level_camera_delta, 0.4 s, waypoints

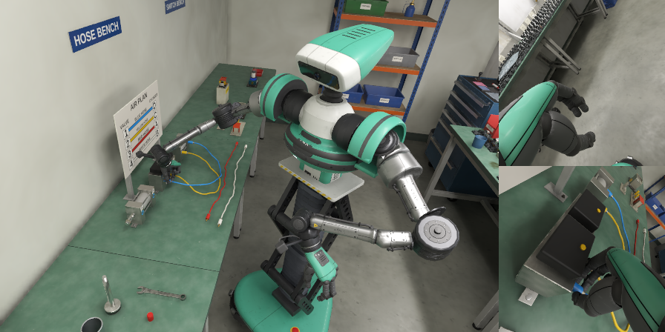R -323 931 1237, 2 100 -7, 18 6 98, 7, tips 14 34 124, 23 59 125, 4 54 127, -10 40 65, -21 39 59. L 247 819 584, 0 100 0, -67 0 74, 32, tips 15 -23 124, 24 -71 125, 6 -71 125, -10 -40 66, -22 -39 59. Base. Camera 992, 4 56 83, 100 -6 0

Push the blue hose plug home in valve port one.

R480497500500500502493t511554459i495470484m499467475r500500496l501500496 L498500500500500500500t500500500i500500500m500499500r500500500l501500500 B500500500
